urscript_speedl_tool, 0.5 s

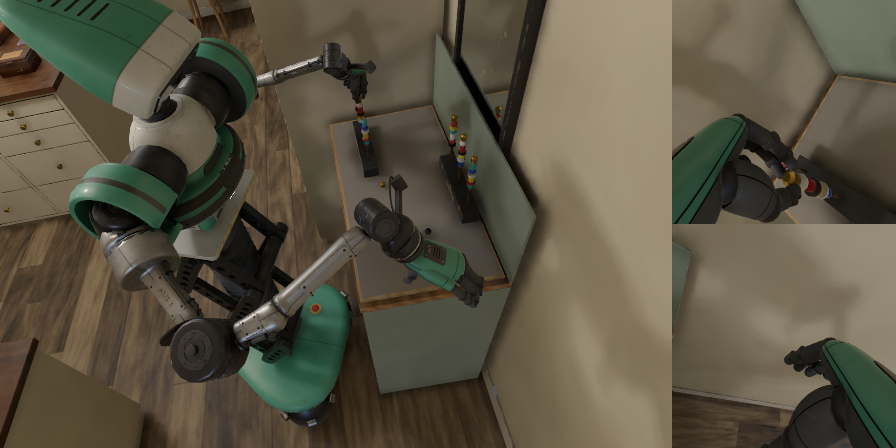R 92 707 392, 0 100 0, 97 0 -23, 96, tips 15 -12 123, 21 106 124, 4 106 125, -13 107 122, -28 104 102. L -47 820 1137, 0 100 -1, -39 -1 -92, 11, tips 16 -33 125, 24 -60 126, 6 -60 126, -10 -41 66, -21 -39 59. Base. Camera 1865, -11 78 61, 99 14 0

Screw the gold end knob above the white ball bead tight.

speedl(in_tool([0.000, 0.000, 0.000, 0.00, 0.00, 0.00]), a=5) # right
rq_move(0) # right
set_thumb([0.000, 0.000, 0.000]) # right
set_index([0.000, 0.000, 0.000]) # right
set_middle([0.000, 0.000, 0.000]) # right
set_ring([0.000, 0.000, 0.000]) # right
set_little([0.000, 0.000, 0.000]) # right
speedl(in_tool([-0.004, 0.001, 0.002, 0.00, 0.00, 1.88]), a=5) # left
rq_move(255) # left
set_thumb([0.003, -0.029, -0.013]) # left
set_index([-0.004, 0.013, -0.007]) # left
set_middle([0.000, 0.024, -0.009]) # left
set_ring([0.000, 0.000, -0.009]) # left
set_little([0.003, 0.000, -0.007]) # left
set_base([0.000, 0.000, 0.000])
